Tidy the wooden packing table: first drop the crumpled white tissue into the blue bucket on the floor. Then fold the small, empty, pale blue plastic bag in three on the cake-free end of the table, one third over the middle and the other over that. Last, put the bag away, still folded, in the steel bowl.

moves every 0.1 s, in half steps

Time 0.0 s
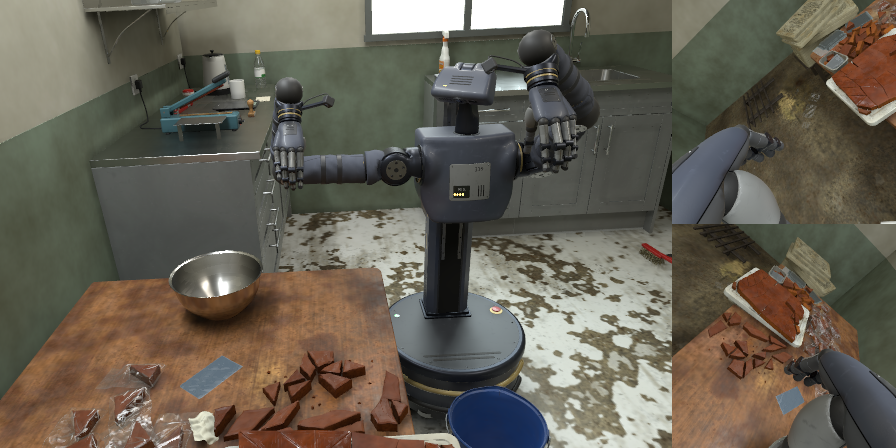C525 R472607559500600500503500400096t515488623i521606624m504606625r487607622l472604602e457625624 L599581497500600500497500600096t515512623i521394624m504394625r487393622l472396602e648576568

Rt504500500i500503499m500503500r500503499l499502499
Rt517503501i501508497m500515496r498514494l497505497
Ri501508497m500515496r497514494l496504498
Rt514502500i501507497m501515495r497514493l496504497
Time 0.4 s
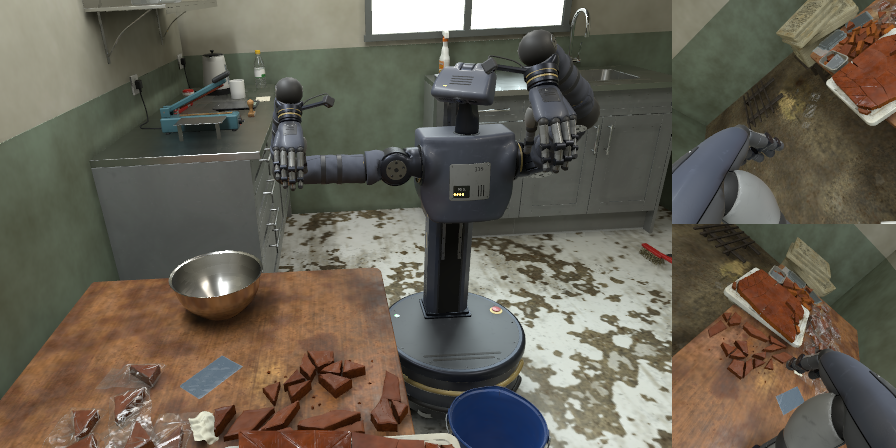C525 R472607559500600500503500400096t531490624i522613621m504621622r485620616l468608600e457625624 L599581497500600500497500600096t515512623i521394624m504394625r487393622l472396602e648576568

Rt515501498i501508496m501514493r498513492l497504497
Rt515500497m500514492r499513491l498504497
Rt515500497m500514492r499512490l498504496
Rt514501496m500510494r499510491l498504496
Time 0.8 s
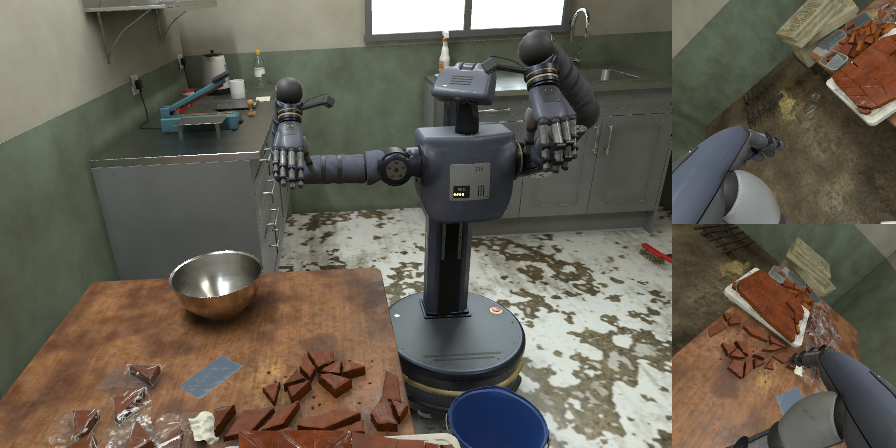C525 R472607559500600500503500400096t550490620i523620618m504639612r483637605l465613596e457625624 L599581497500600500497500600096t515512623i521394624m504394625r487393622l472396602e648576568

Rt514501496m500507496r499507494l498504496
Rt513501495m500506496l498507493 L500500500
Rt512501495m500505497r500503498l498506493
Rt512501494m500505497r500503498l498506493
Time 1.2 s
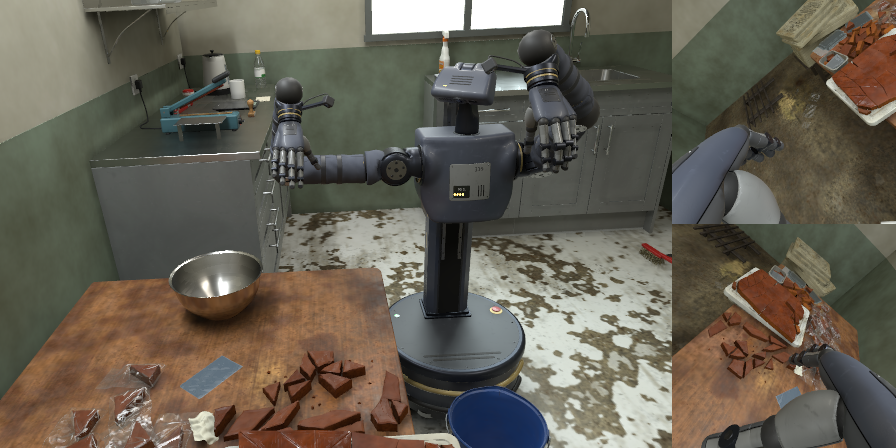C525 R472608559500600500503500400096t567492614i523620618m504647607r483643599l463621588e457625624 L599581497500600500497500600096t515512623i521394624m504394625r487393622l472396602e648576568

Rt511502494m500504497r500502498
Rt511502494m500505496r500501499
R499502496t509502495m500504496
R493512485499506496500t509502495
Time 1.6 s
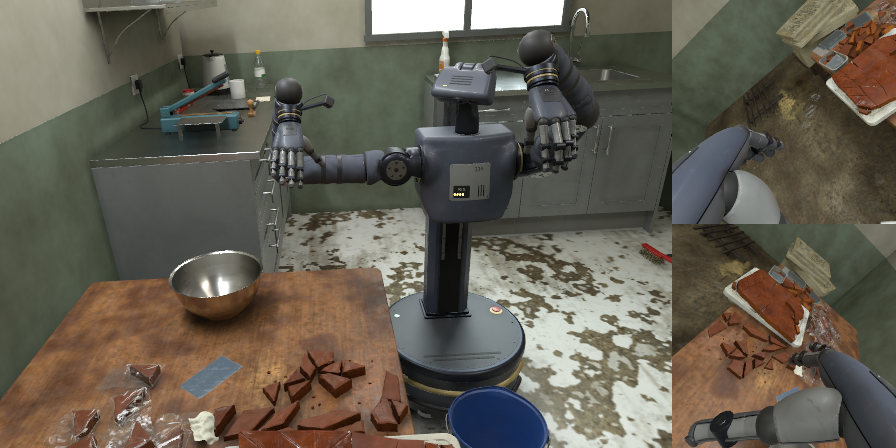C525 R471608558501600500502500400096t580495606i523620618m504653603r483645598l462623585e457625624 L599581497500600500497500600096t515512623i521394624m504394625r487393622l472396602e648576568

R479532467498516492500t511503492
R465554446498524490500t512504491
R455578427498532488500t512504490e502544489
R449602416496538489500t511504490e505560485
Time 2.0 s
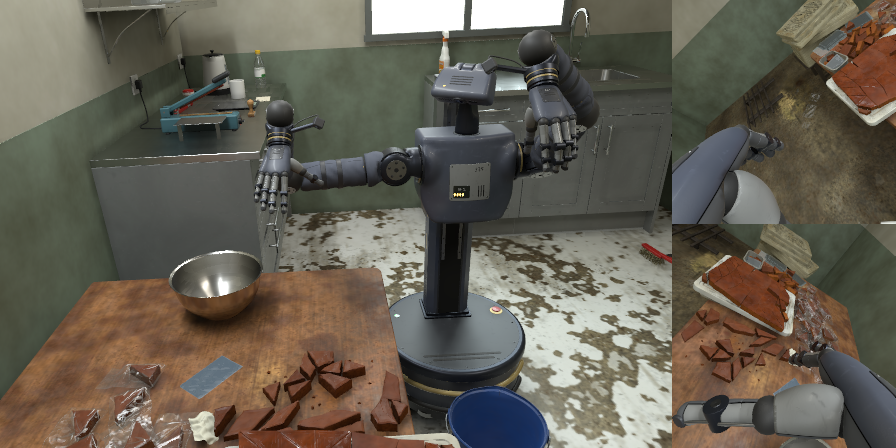C525 R464622545509600498482499402096t595499595i523620618m504653602r483645598l462623585e457631623 L599581497500600500497500600096t515512623i521394624m504394625r487393622l472396602e647577568

R448624410497538493500t510505489e508568488
R452642409497538494500t510505488e512570488
R461652412496536499500t508504490e517574482
R474654419494530503500t505503493e521574480
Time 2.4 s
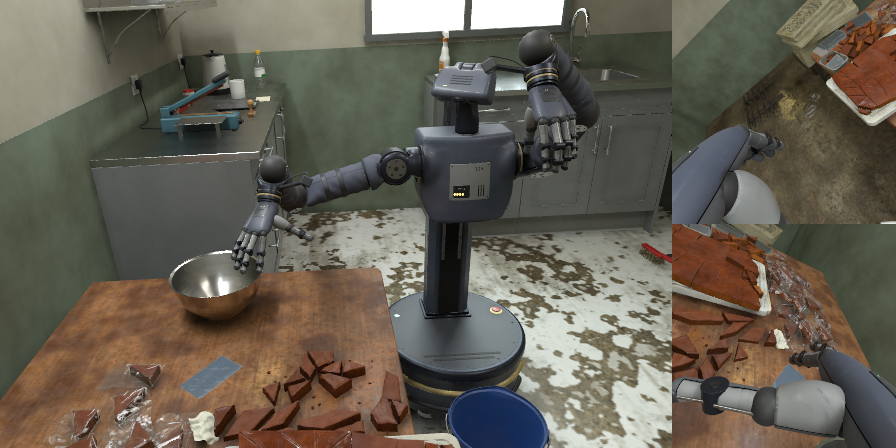C525 R455649528511599494458499409096t607505582i523620618m504653602r483645598l462624584e459645620 L599581497500600500497500600096t515512623i521394624m504394625r487393622l472396602e648576568

R490650429495522507500t506504491e523572483
R505636440496514509500t507505488
R515614452494508509500t507506487
R519588464495504507500t506506487
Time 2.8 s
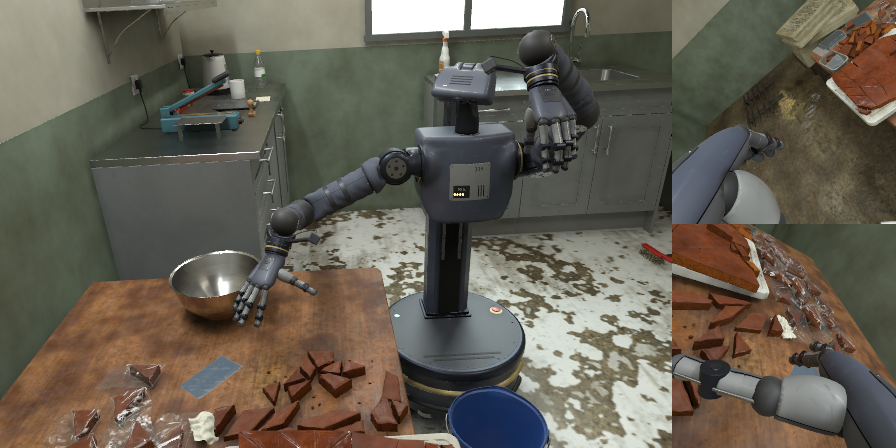C525 R455681513505599490448494415096t616512566i523620618m504653602r483645598l462624584e464659616 L599581497500600500497500600096t515512623i521394624m504394625r487393622l472396602e648576568

R518562476497502505500t505506488e513526493
R510532488t504506489e504510499
Rt503506489
R502500500498500500500t503506488
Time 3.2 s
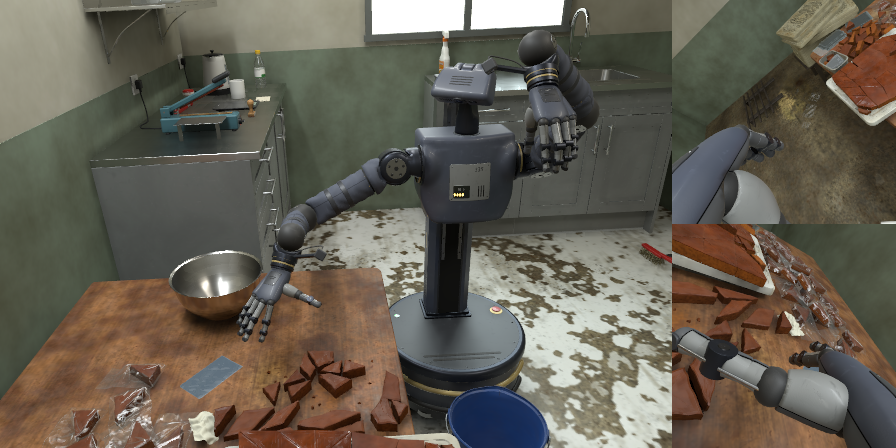C525 R457687511503599488447492415096t621520551i523620618m504653602r483645598l462624584e466662615 L599581497500600500497500600096t515512623i521394624m504394625r487393622l472396602e647577568

Rt502505490
hold
R497502494
R486508480494500503500t500500499
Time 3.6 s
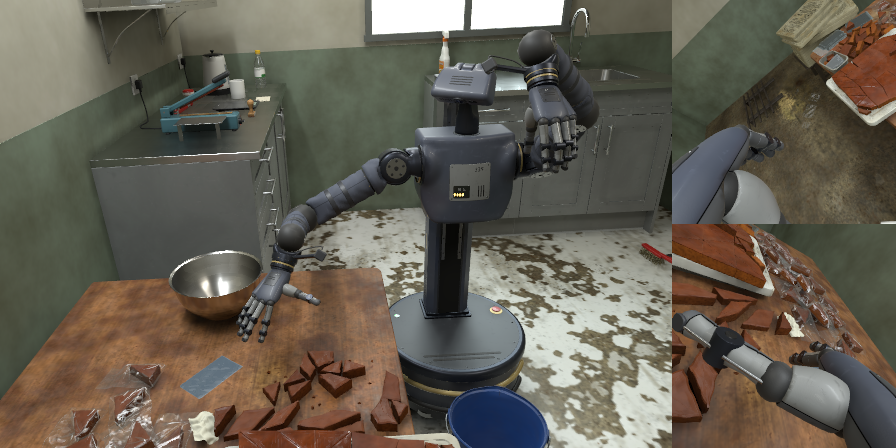C525 R456687510503599487448491415096t623524543i523620618m504653602r483645598l462624584e466663615 L599581497500600500497500600096t515512623i521394624m504394625r487393622l472396602e647577568

R473516465489500506500
R457524447485502509500
R449530435482502512500
R445534427480500514500
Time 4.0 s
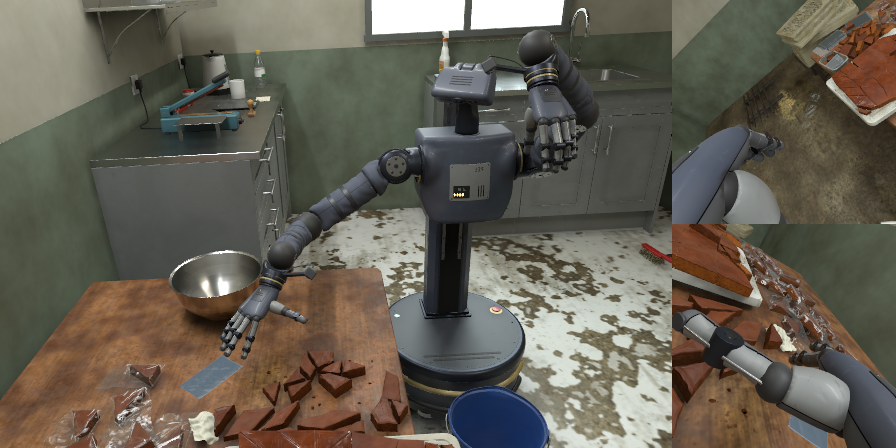C525 R446693497496597476448477418096t623524543i523620618m504653602r483645598l462624584e470667609 L599581497500600500497500600096t515512623i521394624m504394625r487393622l472396602e647577568

R443536425478500514500
R440536424478502514500
R443540425478502514500
R451544434482502512500
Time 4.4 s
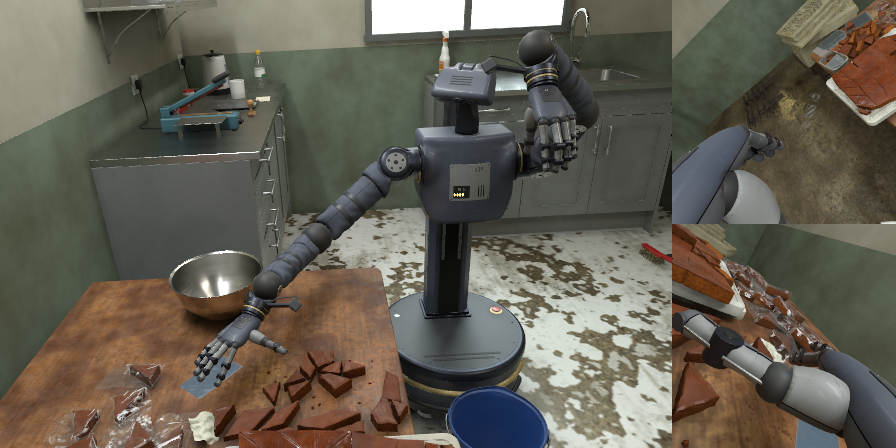C525 R433702480486592462451461422096t623524543i523620618m504653602r483645598l462624584e478670595 L599581497500600500497500600096t515512623i521394624m504394625r487393622l472396602e647577568

R459548445487500509500
R472544459491500506500
R481538475
R490532490
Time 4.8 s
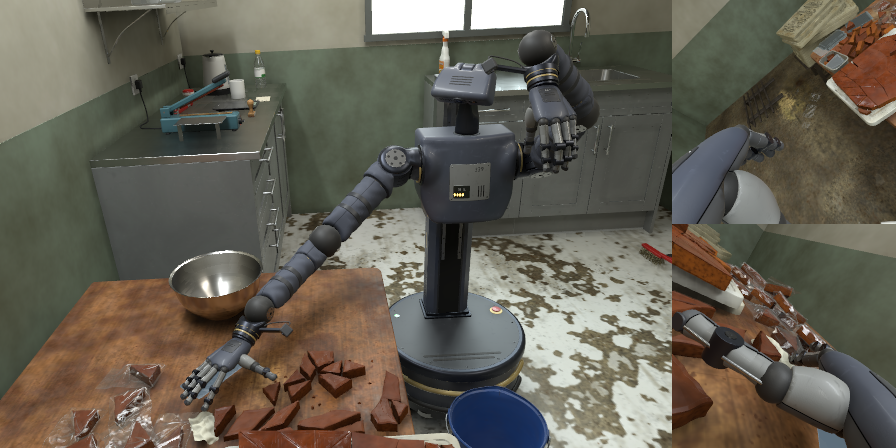C525 R428711472484589458452455424096t623524543i523620618m504653602r483645598l462624584e485665580 L599581497500600500497500600096t515512623i521394624m504394625r487393622l472396602e647577568

R495530495
R500530498
R500526500e519482472
R500516500498500500500e512486479
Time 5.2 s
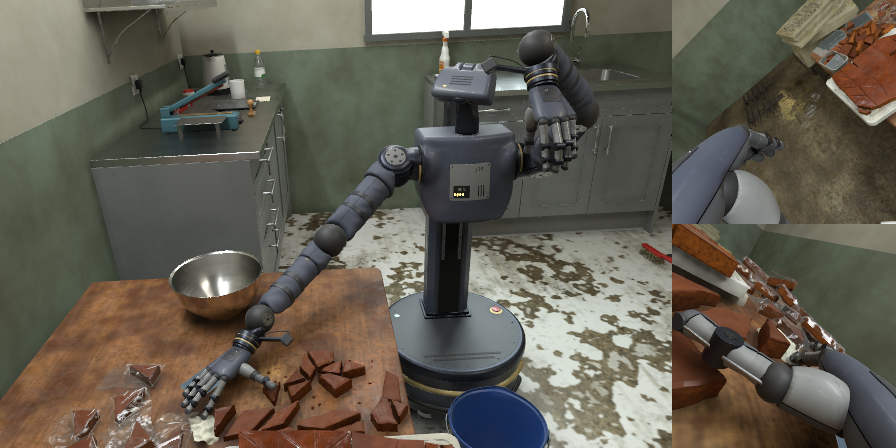C525 R428716472483589457452454425096t623524543i523622616m504653602r483645598l462624584e489661574 L599581497500600500497500600096t515512623i521394624m504394625r487393622l472396602e647577568

Re506494491
hold
hold
R500500510504500499500
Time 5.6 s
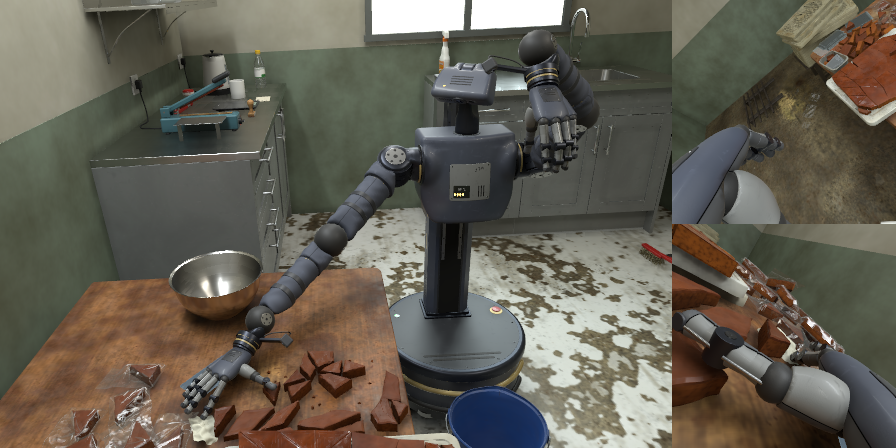C525 R428716472483588456452454425096t623524543i523623616m504653602r483645598l462624584e489661573 L599581497500600500497500600096t515512623i521394624m504394625r487393622l472396602e647577568

R501500516506500497500
R504500522507500497500e470518545
R510496531509500494500
R515494546511500492500
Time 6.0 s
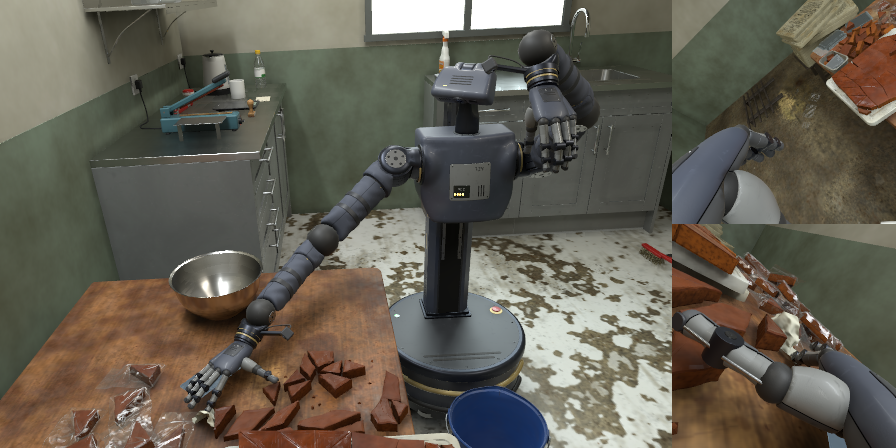C525 R429715477486591461451459423096t623524543i523623616m504653602r483645598l462624584e483666583 L599581497500600500497500600096t515512623i521394624m504394625r487393622l472396602e648576568

R522492553513500491500
R531490555515500491500
R537490554515500491500
R538490552515500491500
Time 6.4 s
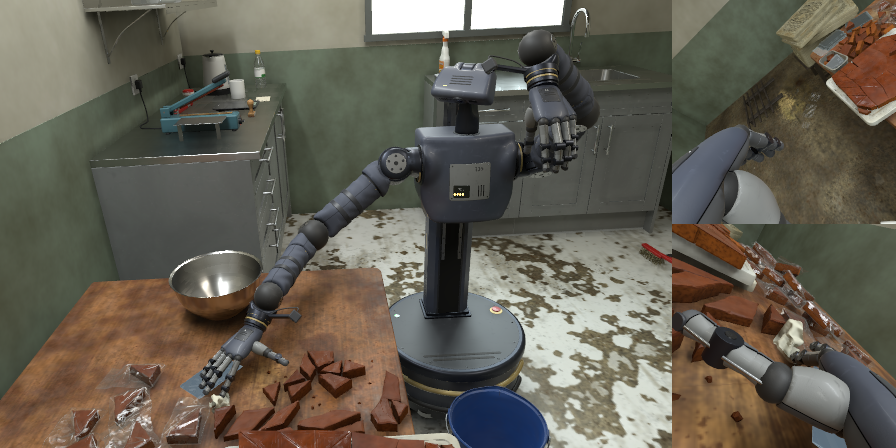C525 R436713490491595470449469420096t623524543i523622616m504653602r483645598l462624584e475669599 L599581497500600500497500600096t515512623i521394624m504394625r487393622l472396602e648576568

R538490550515500491500
R540492547515500491500
R539492543515500491500
R536492540513498491500
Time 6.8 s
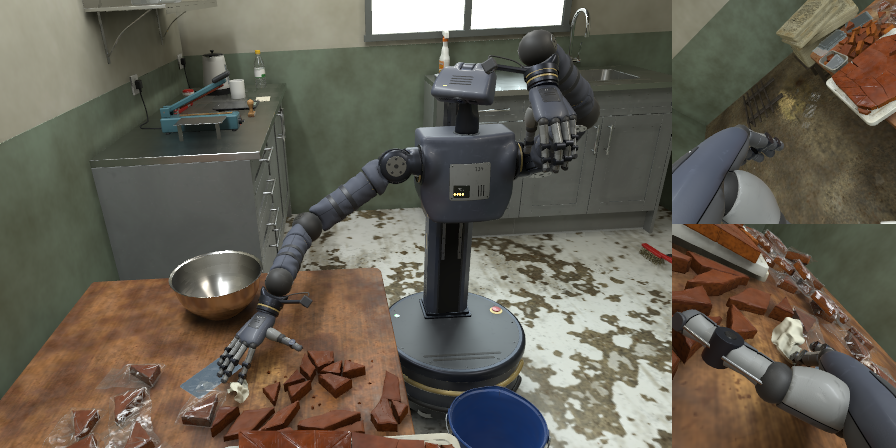C525 R445711500497598479447480418096t623524543i523622616m504653602r483645598l462624584e470667610 L599581497500600500497500600096t515512623i521394624m504394625r487393622l472396602e648576568

R529494533511498492500
R521496524509500494500
R511498512
R505500503
